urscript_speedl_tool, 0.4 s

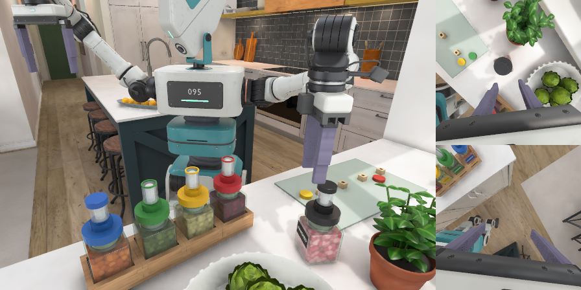R -488 91 799, 0 100 0, -99 0 16, 128. L 198 259 480, 0 100 -1, 0 -1 -100, 57. Base. Camera 500, 0 39 92, 100 0 0

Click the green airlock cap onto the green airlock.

speedl(in_tool([0.000, 0.000, 0.000, 0.00, 0.00, 0.00]), a=5) # right
rq_move(0) # right
speedl(in_tool([0.121, -0.199, 0.002, 0.00, -0.02, 0.37]), a=5) # left
rq_move(142) # left
set_base([0.000, 0.000, 0.000])
